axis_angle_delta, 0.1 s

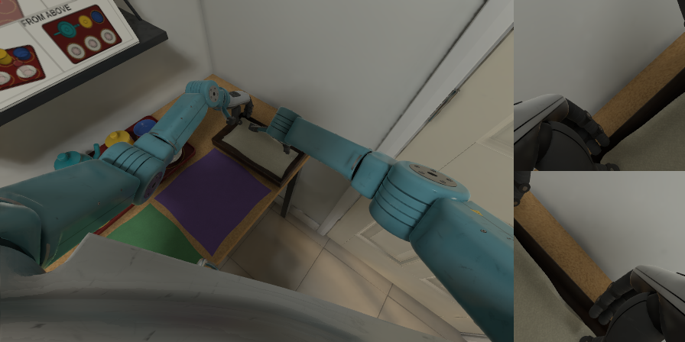R 574 29 42, 0 -1 -100, 95 -30 1, 25, tips 15 27 124, 21 66 125, 4 69 126. L 654 212 44, 13 -5 -99, -91 38 -14, 23, tips 15 -29 125, 21 -67 125, 4 -67 125. Base. Head 15 58. Camera 115 18 608, 51 14 -85, 26 -97 0

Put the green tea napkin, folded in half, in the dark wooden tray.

right position: 0.2 -0.1 1.1; rotation: 0.31 0.95 -0.02 0.1; gripper: 3.0; thumb: 0.0 -0.4 0.0; index: 0.0 0.3 0.0; middle: 0.0 0.0 -0.1
left position: 0.0 0.0 1.1; gripper: 3.1; thumb: 0.0 0.4 0.0; index: 0.0 -0.2 0.0; middle: 0.0 -0.2 0.0
base: 0.0 0.0 0.0
